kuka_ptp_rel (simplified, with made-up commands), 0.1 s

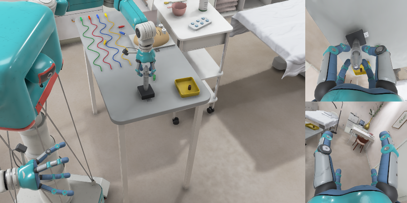R joints -35 33 35 143 -85 38 -109, 319 -382 1143, 90 42 -7, 38 -87 -32, 126, tips 0 -73 123, 72 0 123, 0 72 123, -72 0 123. L joints 66 59 -68 101 -98 83 -162, 462 266 989, 1 0 -100, -79 61 -1, 41, tips 0 27 123, 27 0 123, 0 -27 123, -27 0 123. Torso joints 543. Base. Camera 615 -897 1961, -7 71 -70, 99 12 2

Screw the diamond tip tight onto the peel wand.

L: PTP_REL {A1 -0.20, A2 -0.14, A3 0.50, A4 -0.02, A5 -0.20, A6 0.51, A7 11.42}
L: GRIP(41.0)
